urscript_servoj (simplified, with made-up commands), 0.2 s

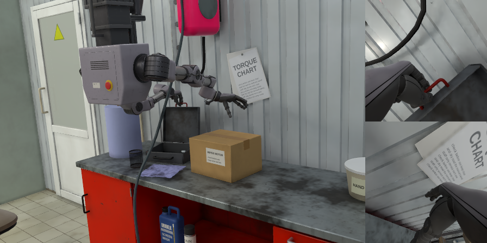R joints 75 -15 7 112 63 -130, 760 -165 302, 7 -60 -79, 90 -31 32, 96, tips 15 -12 123, 26 105 124, 5 106 125, -16 106 122, -40 102 103. L joints 44 2 61 -5 -38 6, 793 300 325, 50 4 -87, -86 -7 -50, 2, tips 15 -36 124, 21 -52 125, 5 -54 125, -11 -41 66, -27 -38 59. Torso joints 651. Base. Camera -1123 -1322 680, 75 63 -19, 63 -77 -7
right: servoj([1.3122, -0.2662, 0.1181, 1.9530, 1.0991, -2.2754])
right: rq_move(0)
right: set_thumb([0.015, -0.012, 0.123])
right: set_index([0.026, 0.105, 0.124])
right: set_middle([0.005, 0.106, 0.125])
right: set_ring([-0.016, 0.106, 0.122])
right: set_little([-0.040, 0.102, 0.103])
left: servoj([0.7687, 0.0275, 1.0568, -0.0855, -0.6624, 0.1105])
left: rq_move(250)
left: set_thumb([0.015, -0.036, 0.124])
left: set_index([0.021, -0.052, 0.125])
left: set_middle([0.005, -0.054, 0.125])
left: set_ring([-0.011, -0.041, 0.066])
left: set_little([-0.027, -0.038, 0.059])
set_torso([0.651])
set_base([0.000, 0.000, 0.0000])

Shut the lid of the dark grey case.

left: servoj([0.7688, 0.0277, 1.0577, -0.0850, -0.6630, 0.1102])
left: rq_move(255)
left: set_thumb([0.015, -0.041, 0.124])
left: set_index([0.020, -0.052, 0.125])
left: set_middle([0.005, -0.051, 0.125])
left: set_little([-0.027, -0.037, 0.060])
